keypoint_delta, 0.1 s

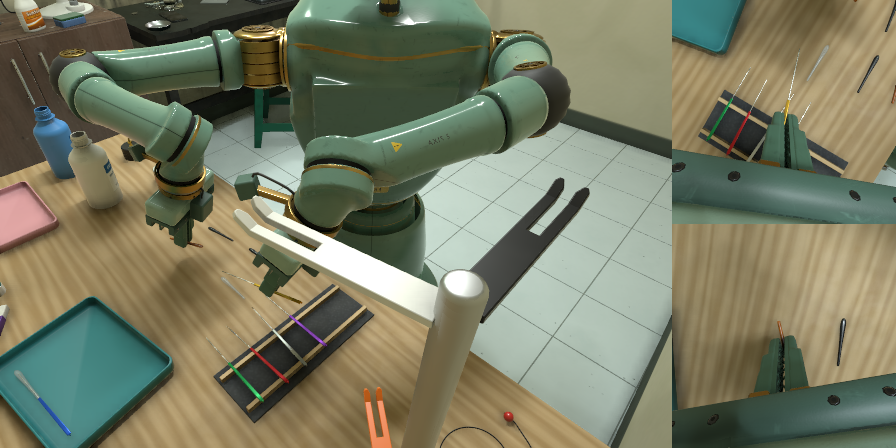R -257 484 531, -23 96 12, 33 -4 94, 4. L -89 445 392, -44 90 5, 43 17 89, 3. Camera 534, 0 65 76, 100 0 0

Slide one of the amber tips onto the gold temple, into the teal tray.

R505493498501500497487499490 L500500500498500496502501504
